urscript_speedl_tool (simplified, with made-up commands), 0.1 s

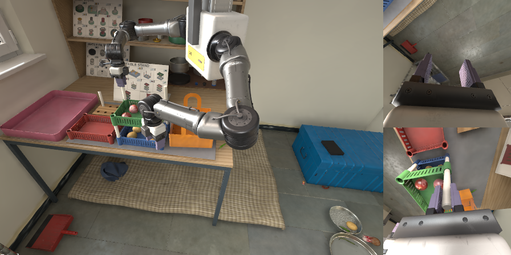R -368 493 969, 0 100 0, 13 0 99, 17. L -131 554 580, 0 100 0, 68 0 -74, 61. Base. Camera 813, 2 63 77, 100 -4 0

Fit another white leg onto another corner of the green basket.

right: speedl(in_tool([0.000, 0.004, 0.066, 0.00, 0.00, 0.00]), a=5)
right: rq_move(231)
left: speedl(in_tool([0.000, 0.000, 0.000, 0.00, 0.00, 0.00]), a=5)
left: rq_move(88)
set_base([0.000, 0.000, 0.00])
